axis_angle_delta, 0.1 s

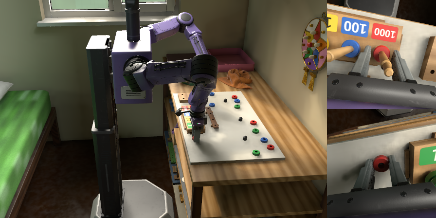R 335 -152 29, 0 0 -100, -4 100 0, 32. L 361 118 63, -35 -1 -94, -3 100 0, 43. Base. Camera 101 -1481 920, 5 88 -48, 100 -6 0

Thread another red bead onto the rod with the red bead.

right position: -0.1 0.1 0.6; gripper: 0.1
left position: 0.1 0.1 0.5; rotation: 0.01 0.05 -1.00 0.3; gripper: 4.8
